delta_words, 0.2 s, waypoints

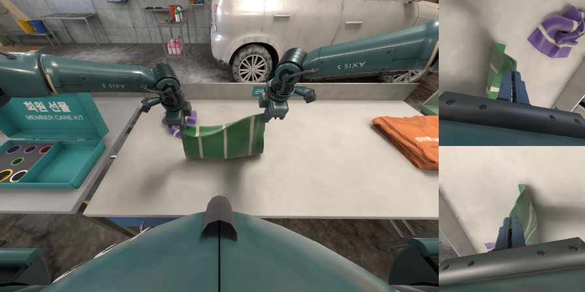R 167 338 439, 0 95 32, 0 32 -95, 3. L -135 371 440, 0 95 31, 0 -31 95, 4. Base. Head 0 48. Camera 1393, 0 74 67, 100 0 0

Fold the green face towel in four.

R left 1 down 14 near 37 tipnear 2 tipleft 1 close 3 L right 1 down 13 near 34 tipnear 2 close 4 B500500500 E499500
